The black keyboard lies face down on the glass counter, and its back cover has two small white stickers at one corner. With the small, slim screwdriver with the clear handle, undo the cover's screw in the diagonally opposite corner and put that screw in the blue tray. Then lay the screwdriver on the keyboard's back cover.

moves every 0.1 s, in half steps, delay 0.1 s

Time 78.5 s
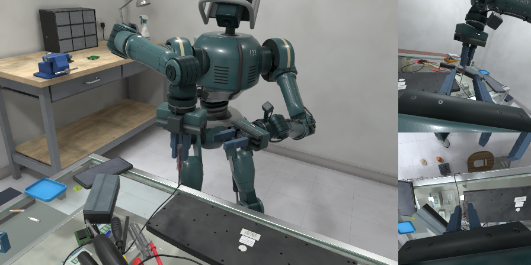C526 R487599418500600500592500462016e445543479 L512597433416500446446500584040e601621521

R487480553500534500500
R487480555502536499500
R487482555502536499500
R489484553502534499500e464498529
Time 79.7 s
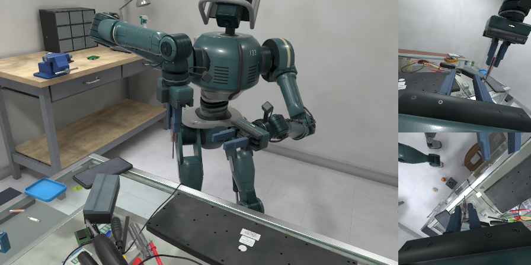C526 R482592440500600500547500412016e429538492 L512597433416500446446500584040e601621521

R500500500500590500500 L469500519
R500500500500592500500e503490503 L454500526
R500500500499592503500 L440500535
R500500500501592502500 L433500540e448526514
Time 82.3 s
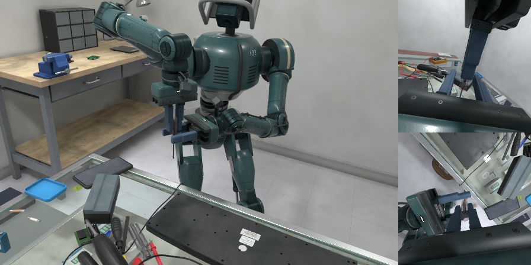C526 R482592440500600500416500446016e432531495 L478597439416500446446499584040e574621519

L500500500500500500500
hold
hold
hold
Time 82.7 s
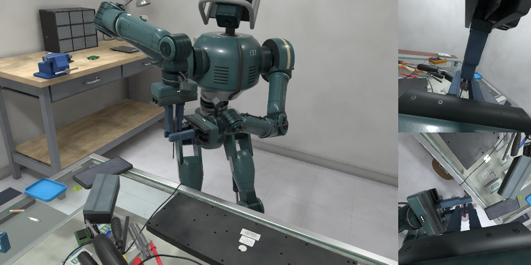C526 R482592440500600500416500446016e432531495 L478597439416500446446499584016e574621519

R500500500500500500514
hold
hold
hold
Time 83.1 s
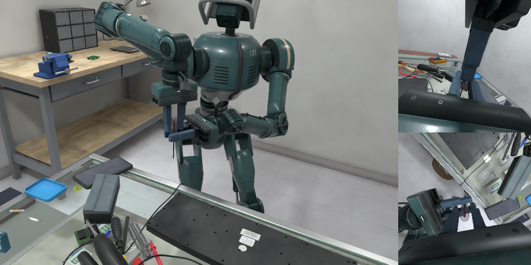C526 R482592440500600500416500446030e432531495 L478597439416500446446499584016e574621519

R500498500
R500490500
R500480500 L500500500497500499500
R501474497 L500500500482500489500
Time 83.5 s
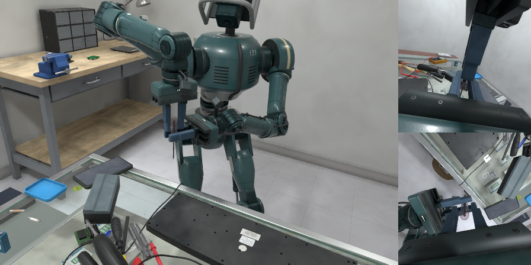C526 R482591440500600500416500446030e432531495 L478597439416500446446499584016e574621519

R504474494 L500500500462500477500
R510480486 L500500500440500461500e533472474
R515490476 L500500500421500449500
R523500462e534502471 L500498500410500442500
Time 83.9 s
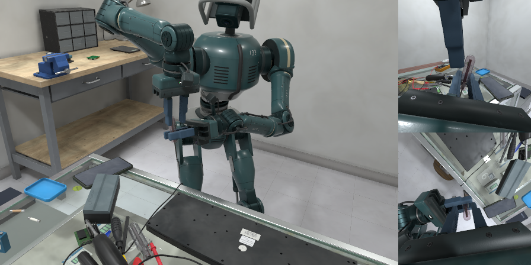C526 R483586438500600500416500446030e434529495 L478597439416500446450538578016e578618516

R530510453e545506463 L500500500407500439500
R532520451e546508463 L500500500408500441500
R529524454e543510466 L500500500413500445500
R522522465e533510474 L502500499432500456500
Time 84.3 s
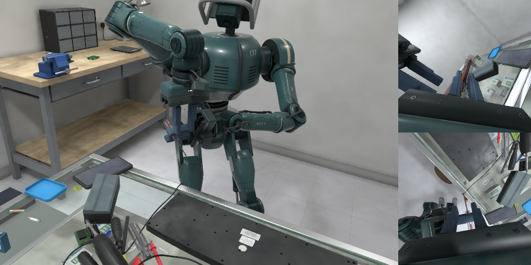C526 R490588429500600500416500446030e442530488 L478597439416500446480593530016e585609511

R517516475e523508481 L500500500451500468500
R509508489 L498500501473500484500
L500500500
R500500500 L500500500499500498500
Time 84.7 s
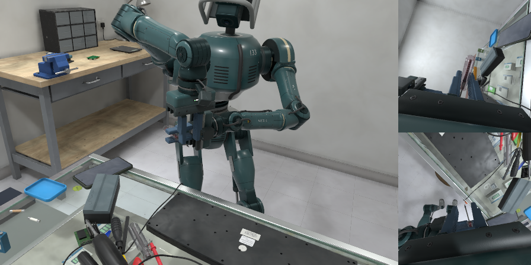C526 R493591424500600500416500446030e448532484 L478597439416500446499600500016e587605509

hold
hold
hold
hold
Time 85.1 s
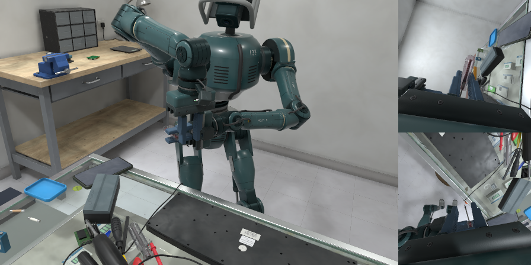C526 R493591424500600500416500446030e448532484 L478597439416500446500600500016e587605509

hold
hold
hold
hold
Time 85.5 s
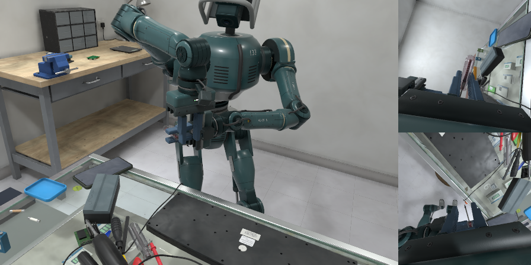C526 R493591424500600500416500446030e448531484 L478597439416500446500600500016e587605509

hold
hold
hold
hold
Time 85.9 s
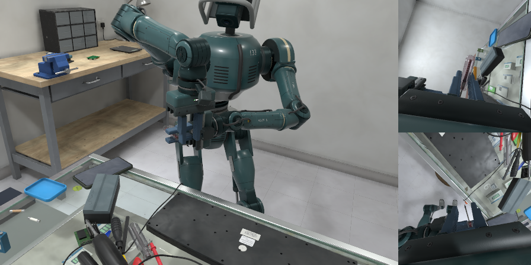C526 R493591424500600500416500446030e448531484 L478597439416500446500600500016e587605509

hold
hold
hold
hold
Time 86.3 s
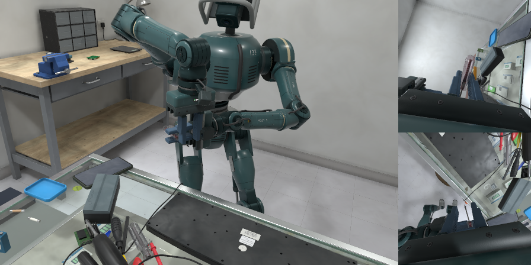C526 R493591424500600500416500446030e448531484 L478597439416500446500600500016e587605509

hold
hold
hold
hold
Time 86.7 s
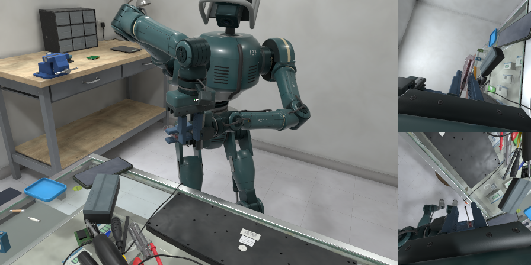C526 R493591424500600500416500446030e448531484 L478597439416500446500600500016e587605509

hold
hold
R500506500500500500485
R500510500
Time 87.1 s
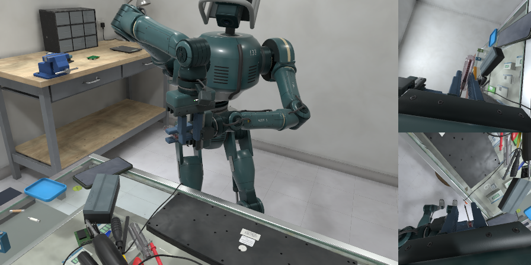C526 R493591424500600500416500446030e448531484 L478597439416500446500600500016e587605509

R498516501
R499520503
R499520503
R500514500
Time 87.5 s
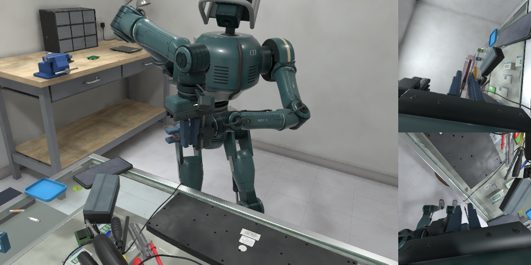C526 R492595424500600500416500446015e447532484 L478597439416500446500600500016e587605509

R500508500
hold
hold
R499500498500500500491
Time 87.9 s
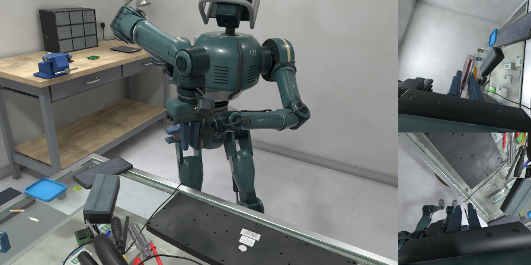C526 R492596425500600500416500446015e447533484 L478597439416500446500600500016e587605509

hold
R500500500
hold
hold
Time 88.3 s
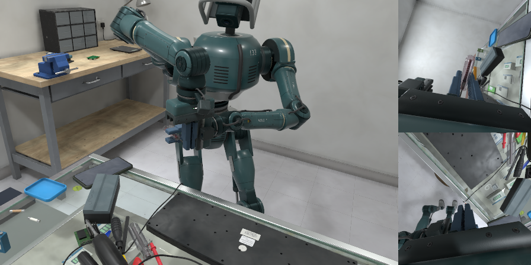C526 R492596424500600500416500446004e447533483 L478597439416500446500600500016e587605509

hold
R504500494
R507500485
R507500472
R500498462
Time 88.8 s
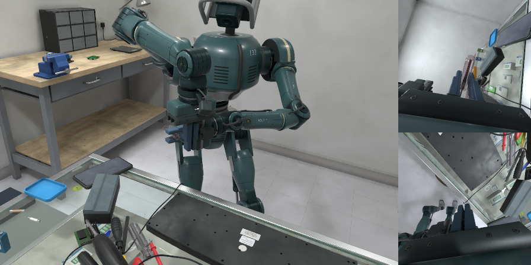C526 R493596422500600500416500446004e449533483 L478597439416500446500600500016e587605509

R473496459
R445496462
R416500476
R402504492e448514516
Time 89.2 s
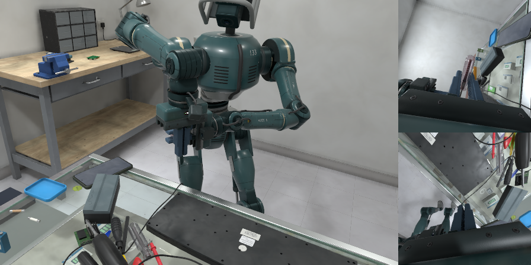C526 R486595414500600500416500446004e451536480 L478597439416500446500600500016e587605509

R394506505e434516525
R395508513e434514529
R393510516e437514532
R393510514e443518530
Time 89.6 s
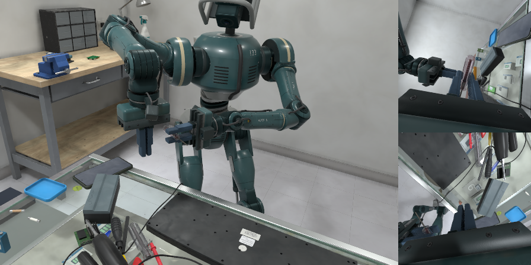C526 R463597415501600500416501446004e439539485 L478597439416500446500600500016e587605509

R393512514
R393512514
R395510515
R393510514
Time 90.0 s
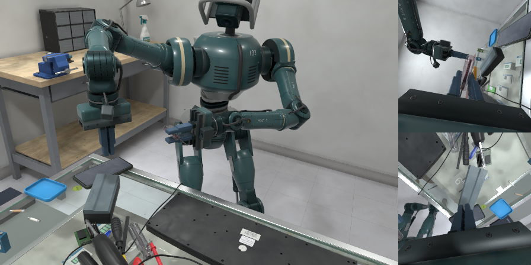C526 R437600419501600500416501446004e425544493 L478597439416500446500600500016e587605509

R393510514
R393512514499500503500
R398524512
R408538509499500503500
